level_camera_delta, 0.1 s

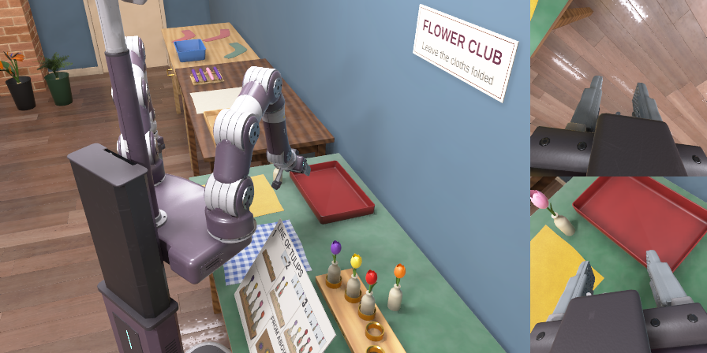R 89 854 1397, 30 68 67, 92 -1 -40, 66. L -446 906 1516, 0 100 -1, -64 0 -77, 40. Base. Camera 1074, -2 53 85, 100 3 0

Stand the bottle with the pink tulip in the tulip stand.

R468525540501500501500 L500500500500500500500 B500500500
